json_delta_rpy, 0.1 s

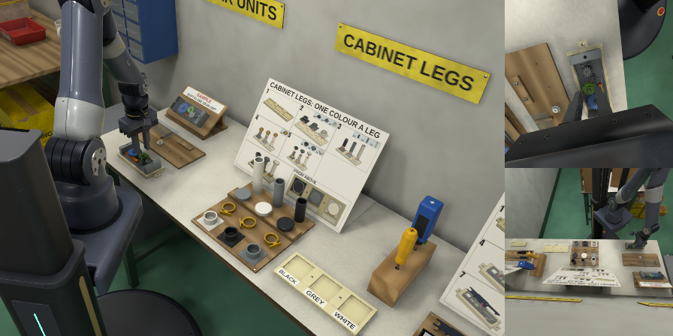R 382 -30 60, -1 0 -100, -82 57 1, 25. Base. Camera -692 -472 877, 78 7 -62, 12 -99 4

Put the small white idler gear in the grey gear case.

{"arm": {"position": {"x": 4.9, "y": -1.4, "z": 3.1}, "rotation": {"roll": 0.0, "pitch": 0.1, "yaw": 4.1}}}
